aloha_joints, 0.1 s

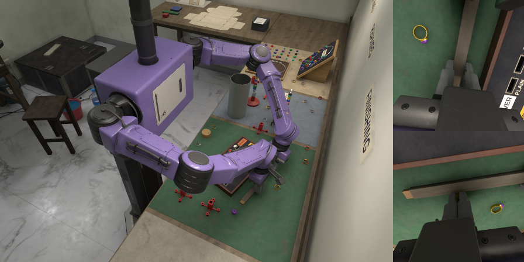R joints 85 7 66 78 -74 -76 -72, 502 19 26, 10 -3 -99, 21 98 -1, 6. L joints 81 38 70 86 -63 -66 -42, 511 139 16, -6 -25 -97, -97 23 0, 19. Torso joints 799. Base. Camera 563 -606 930, -34 62 -70, 88 47 -1
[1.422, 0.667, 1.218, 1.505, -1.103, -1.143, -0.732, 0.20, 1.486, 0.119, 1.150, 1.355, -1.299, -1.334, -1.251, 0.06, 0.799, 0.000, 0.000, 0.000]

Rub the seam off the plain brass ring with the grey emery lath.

[1.427, 0.666, 1.218, 1.515, -1.114, -1.143, -0.702, 0.00, 1.502, 0.183, 1.147, 1.417, -1.280, -1.320, -1.273, 0.00, 0.797, 0.000, 0.000, 0.000]
